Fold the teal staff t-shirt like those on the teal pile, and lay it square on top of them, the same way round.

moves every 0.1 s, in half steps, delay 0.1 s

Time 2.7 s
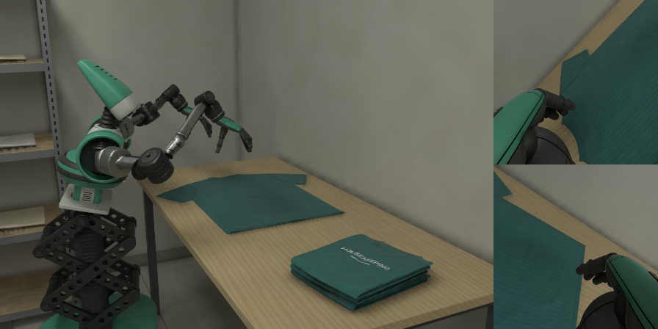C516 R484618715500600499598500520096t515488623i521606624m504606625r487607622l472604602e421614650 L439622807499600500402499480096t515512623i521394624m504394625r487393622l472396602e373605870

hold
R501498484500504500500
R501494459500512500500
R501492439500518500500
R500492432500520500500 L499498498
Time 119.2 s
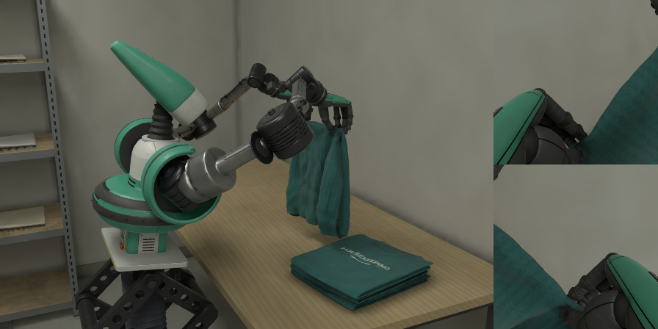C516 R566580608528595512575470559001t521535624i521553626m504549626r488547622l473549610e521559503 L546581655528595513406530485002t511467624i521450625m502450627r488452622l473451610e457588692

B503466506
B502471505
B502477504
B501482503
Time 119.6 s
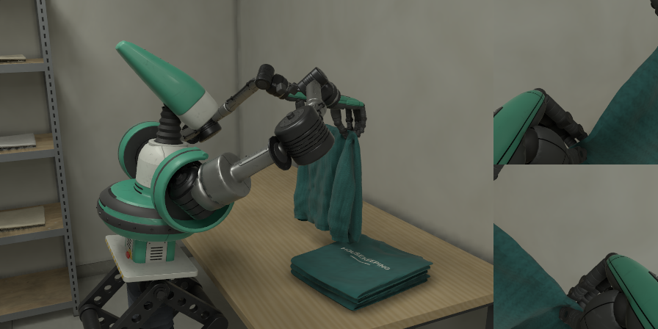C516 R573580598528595513574470560001t521535624i521553626m504549626r488547622l473549610e528559494 L552581645528595513406530484002t511467624i521450625m502450627r488452622l473451610e461588681

B501487502
B500492501
hold
hold
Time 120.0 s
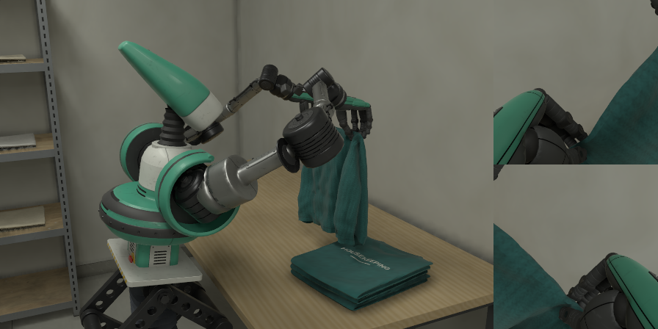C516 R575580594528595513574470561001t521535624i521553626m504549626r488547622l473549610e530559491 L554581641528595513406530483002t511467624i521450625m502450627r488452622l473451610e462588678

hold
hold
hold
hold
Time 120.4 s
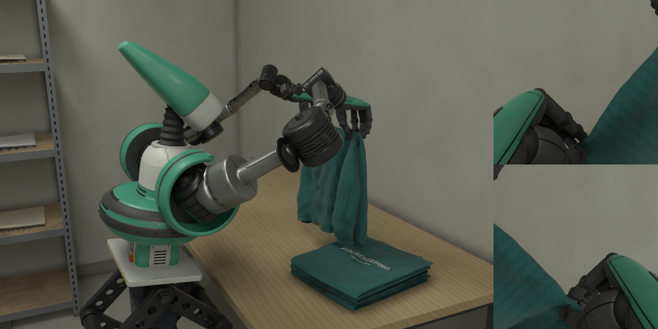C516 R574580595528595513574470561001t521535624i521553626m504549626r488547622l473549610e530559491 L553581642528595513406530483002t511467624i521450625m502450627r488452622l473451610e462588678

hold
hold
hold
hold
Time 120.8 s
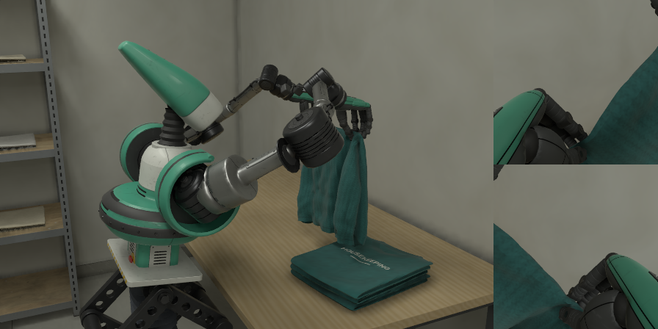C516 R574580595528595513574470561001t521535624i521553626m504549626r488547622l473549610e530559491 L553581641528595513406530483002t511467624i521450625m502450627r488452622l473451610e462588678

hold
hold
hold
hold
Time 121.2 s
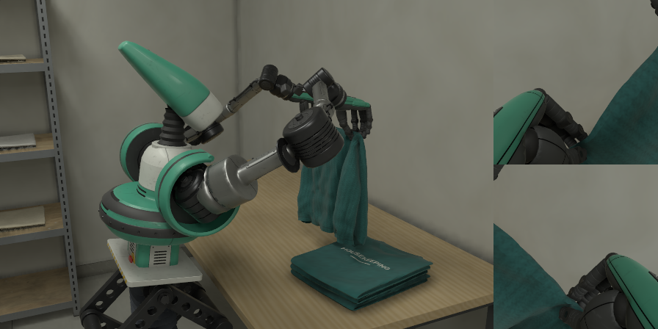C516 R574580595528595513574470561001t521535624i521553626m504549626r488547622l473549610e530559491 L553581641528595513406530483002t511467624i521450625m502450627r488452622l473451610e462588678

hold
hold
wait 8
R502498499 L502498499
R504498499 L503498498
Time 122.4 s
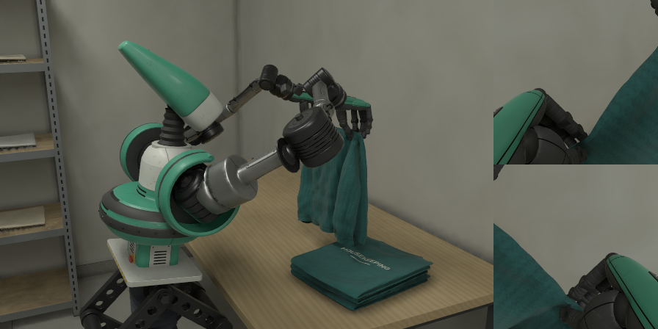C516 R574580595528595513574470561001t521535624i521553626m504549626r488547622l473549610e530559491 L553581641528595513406530483002t511467624i521450625m502450627r488452622l473451610e462588678

R508500497 L505498496
R508500497 L508500497
R509500495502500499500 L509498495502498499500
R512498496 L511498494
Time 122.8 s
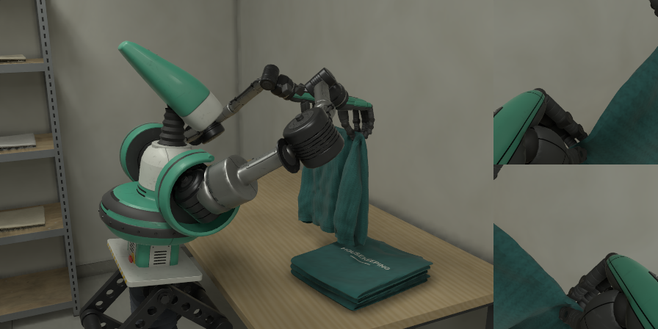C516 R576580594528595513574470561001t521535624i521553626m504549626r488547622l473549610e531559490 L555581641528595513406530483002t511467624i521451625m502450627r488452622l473451610e463588677

R516498495 L512498493
R519498495502498499500 L515498493500500497500
R522498493 L518498491
R525498493502500496500 L521500491500498497500
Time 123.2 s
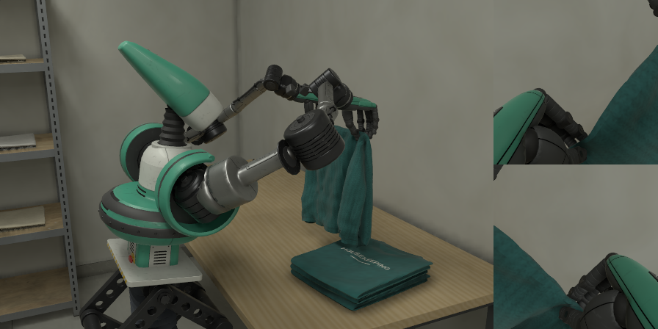C516 R580580594528595514573469561001t521535624i521553626m504549626r488547622l473549610e531560490 L558581640529595514407531483002t511467624i521451625m502450627r488452622l473451610e466587676

R529498492502500496500 L524498489
R534500491 L527498489503498498500
R537500492503498498500 L531498488503498498500
R539498492 L536500487502496496500
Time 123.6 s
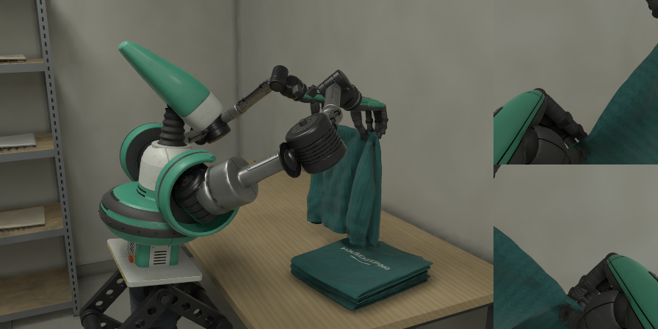C516 R586580592530594515572467561001t521535624i521553626m504549626r488547622l473549610e532562489 L563581637530594516407533482002t511467624i521451625m502450627r488452622l473451610e470586672

R544498491503498498500 L539498488502496496500
R547498492504498495500 L540498489502498496500
R549498495504498495500 L543500490502498496500
R550498496504498495500 L544500491504496495500
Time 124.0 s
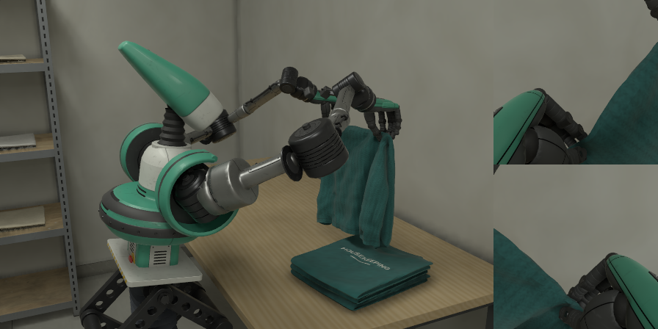C516 R596580590532593518570464561001t521535624i521553627m504549626r488547622l473549610e534565490 L572581635532593518408535480002t511467624i521450625m502449627r488452622l473451610e476586668

R552498498 L544498491504496495500
R552498498504498495500 L545498493504496495500
R553498499505498494500e508502517 L546498494504498495500
R554500501506500495500 L546500497504498495500
